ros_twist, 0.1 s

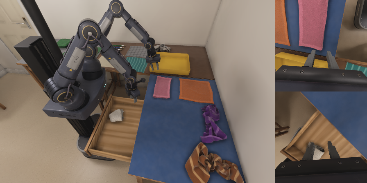R 407 -20 879, -2 6 -100, 70 -71 -5, 39. L 549 293 924, 23 -2 -97, -97 8 -23, 33. Base. Camera 552 -616 1589, -13 68 -72, 99 13 -5

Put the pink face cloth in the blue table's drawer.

right_twist: {linear: {x: 0.076, y: 0.092, z: 0.008}, angular: {x: -0.33, y: -0.26, z: 0.48}}
right_gripper: {position: 0.036}
left_twist: {linear: {x: 0.003, y: -0.006, z: -0.033}, angular: {x: -0.07, y: -0.21, z: 0.01}}
left_gripper: {position: 0.033}
cmd_vel: {linear: {x: 0.000, y: 0.000}, angular: {z: 0.00}}
